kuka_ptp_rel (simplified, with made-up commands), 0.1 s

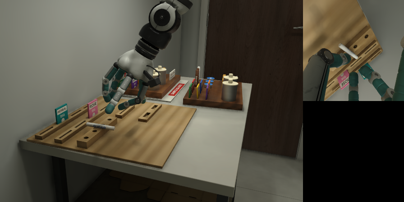R joints -21 37 111 17 1 6, 642 226 919, 48 19 -86, 88 -8 47, 26, tips 0 -21 146, 112 -36 129, 12 17 146, -12 17 146, -111 -36 131. Torso joints 731. Base. Camera 292 881 1174, 33 -88 -33, -93 -36 1

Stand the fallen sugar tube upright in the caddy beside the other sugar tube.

PTP_REL {A1 -0.83, A2 0.51, A3 1.34, A4 1.37, A5 -4.83, A6 -1.20}
GRIP(25.5)
